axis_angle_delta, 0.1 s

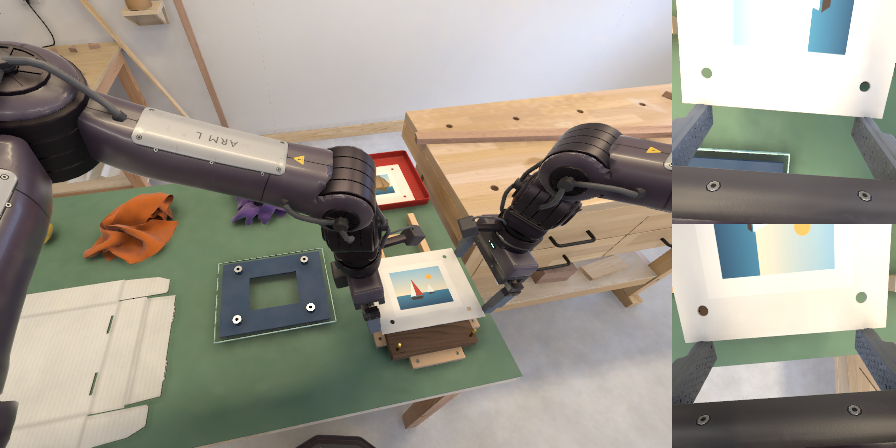R 445 -246 79, -4 16 -99, 98 20 0, 110. L 402 -44 79, 3 -16 -99, -98 -20 0, 110. Base. Head 2 50. Camera 133 1 603, 64 2 -77, 4 -100 0

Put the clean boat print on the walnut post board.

right position: -1.0 -0.2 -0.1; rotation: 0.89 0.13 0.43 0.6
left position: -1.0 -0.8 -0.1; rotation: -0.93 -0.08 0.36 0.6
base: 0.0 0.0 0.0
